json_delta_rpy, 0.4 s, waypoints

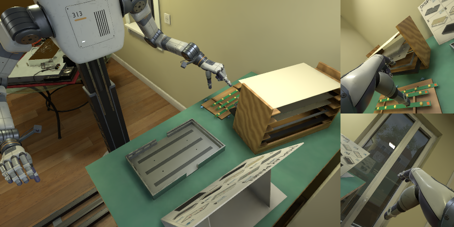R 418 -426 169, 82 7 -57, 57 5 82, 96, tips 15 -12 123, 21 106 124, 4 106 125, -13 107 122, -28 104 102. L 444 420 145, 45 13 -88, -85 -22 -47, 72, tips 15 12 123, 16 -105 124, 6 -44 74, -10 -40 66, -21 -39 60. Base. Camera 994 -281 763, -60 43 -68, 61 79 -5

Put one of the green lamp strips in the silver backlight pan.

{"right": {"position": {"x": 0.0, "y": 6.0, "z": 2.6}, "rotation": {"roll": -0.4, "pitch": 0.0, "yaw": -0.1}, "thumb": {"thumb_x": -0.1, "thumb_y": 0.1, "thumb_z": 0.0}, "ring": {"ring_x": 0.0, "ring_y": -0.1, "ring_z": 0.0}, "little": {"little_x": 0.0, "little_y": -0.1, "little_z": 0.0}}, "left": {"position": {"x": 0.1, "y": 5.9, "z": -2.4}, "rotation": {"roll": -0.4, "pitch": 0.0, "yaw": 0.0}, "thumb": {"thumb_x": -0.1, "thumb_y": -0.4, "thumb_z": 0.1}, "index": {"index_x": 0.1, "index_y": -0.3, "index_z": 0.4}, "middle": {"middle_x": 0.0, "middle_y": 0.0, "middle_z": -0.1}, "ring": {"ring_x": -0.1, "ring_y": 0.0, "ring_z": 0.5}, "little": {"little_x": 0.2, "little_y": -0.1, "little_z": -0.4}}, "base": {"forward": -0.1, "left": 80.3, "turn_left": 0.1}}
